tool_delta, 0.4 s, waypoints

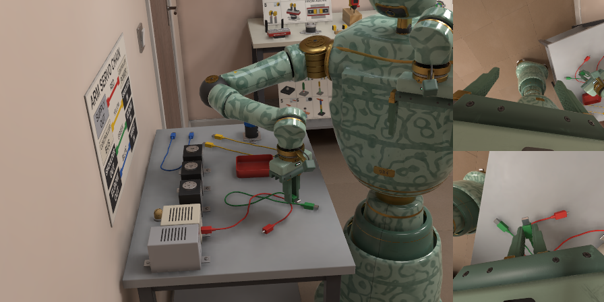R 126 750 1142, 1 100 0, -78 1 -62, 15. L 369 482 935, 0 100 0, -84 0 54, 110. Base. Camera 829, -3 47 88, 100 6 0

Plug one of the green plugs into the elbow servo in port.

R459529489500500567485 L500500500 B500500500
